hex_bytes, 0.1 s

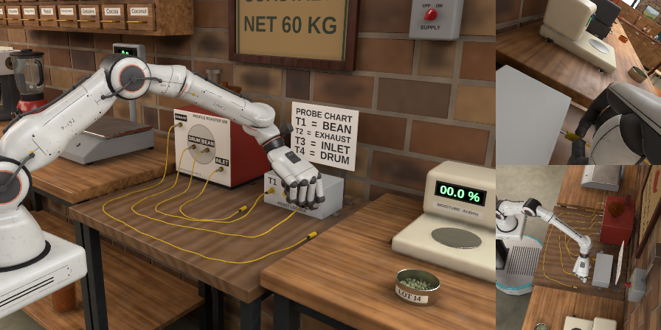R 164 539 1290, 9 99 7, 70 -1 -71, 0, tips 24 54 154, 26 78 156, 9 64 89, -15 60 80, -31 60 73. Camera 580, 0 30 95, 100 0 0

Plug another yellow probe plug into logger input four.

8257FB805800800800FFF800800800800800800800800800800800800800800800
